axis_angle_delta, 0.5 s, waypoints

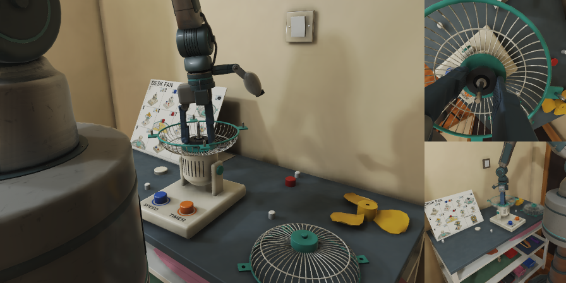R 479 222 186, 6 -5 -100, 80 -60 8, 49. Base. Camera 12 -460 464, 54 77 -33, 81 -59 -4

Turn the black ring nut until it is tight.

position: 0.0 0.1 0.0; rotation: -0.98 0.18 0.10 0.4; gripper: 7.0
base: 0.0 0.0 0.0
